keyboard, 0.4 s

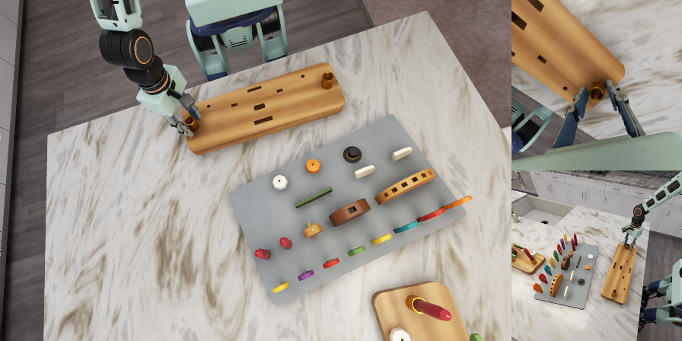R -293 637 360, 0 100 0, -33 0 -94, 43. Camera 700, -17 94 31, 98 17 0

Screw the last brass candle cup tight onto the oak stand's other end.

> w1 x19
